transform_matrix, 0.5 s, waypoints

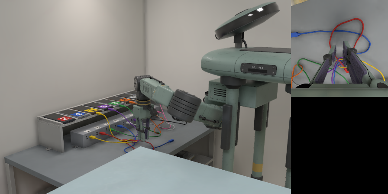R 500 188 54, 0 0 -100, 14 99 0, 18. Base. Camera -457 1178 570, 67 -70 -23, -73 -69 -2
matrix: -0.990 0.142 -0.004 0.500 0.142 0.990 0.002 0.188 0.005 0.001 -1.000 0.054; gripper: 0.018
base: 0.000 0.000 0.000

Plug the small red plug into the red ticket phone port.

matrix: -0.999 -0.046 -0.005 0.513 -0.046 0.999 -0.001 0.183 0.005 -0.001 -1.000 0.054
